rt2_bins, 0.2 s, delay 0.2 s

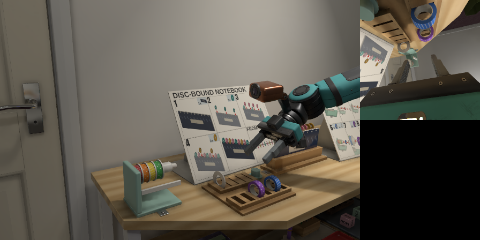R 549 489 116, 10 81 -57, -99 10 -2, 57. Base. Camera 116 1070 371, 78 -58 -22, -59 -81 0

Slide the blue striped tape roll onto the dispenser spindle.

0 123 121 126 128 129 129 124 128 128 128
